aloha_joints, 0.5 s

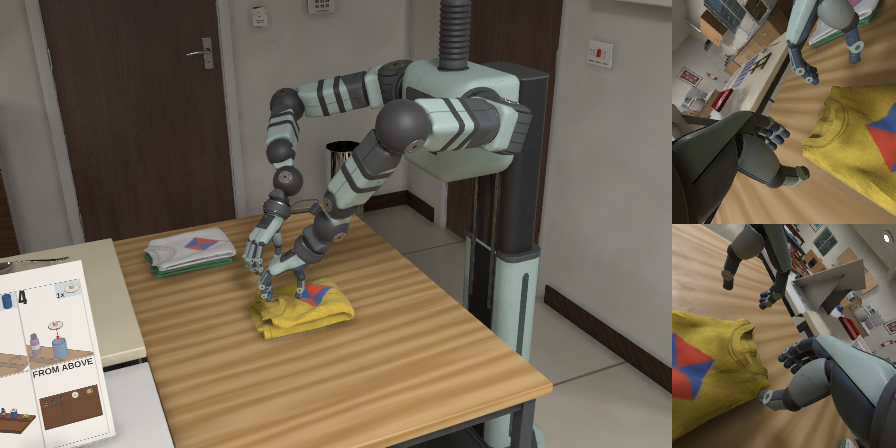R joints 77 38 81 109 37 35 -66, 490 -55 101, 2 8 -100, 88 48 6, 46, tips 12 10 105, 17 68 105, 4 69 105, -11 69 102. L joints 108 23 34 110 9 28 -45, 498 79 102, 3 -8 -100, -89 46 -6, 46, tips 13 -10 104, 18 -69 105, 3 -69 105, -11 -69 103. Torso joints 791. Base. Camera 877 1316 832, -34 -85 -41, -92 39 -3
[1.885, 0.409, 0.595, 1.918, 0.163, 0.480, -0.790, 0.57, 0.013, -0.010, 0.104, 0.018, -0.069, 0.105, 0.003, -0.069, 0.105, -0.011, -0.069, 0.103, 1.345, 0.663, 1.409, 1.896, 0.653, 0.613, -1.144, 0.57, 0.012, 0.010, 0.105, 0.017, 0.068, 0.105, 0.004, 0.069, 0.105, -0.011, 0.069, 0.102, 0.791, 0.000, 0.000, 0.000]

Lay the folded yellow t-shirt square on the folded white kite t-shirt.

[1.693, 0.521, 0.473, 2.219, -0.492, 0.997, -1.402, 0.57, 0.013, -0.010, 0.104, 0.017, -0.069, 0.105, 0.003, -0.069, 0.105, -0.011, -0.069, 0.103, 1.102, 0.797, 1.247, 2.222, -0.175, 1.018, -1.786, 0.57, 0.012, 0.010, 0.105, 0.017, 0.068, 0.105, 0.004, 0.069, 0.105, -0.011, 0.069, 0.102, 0.791, 0.000, 0.000, 0.000]
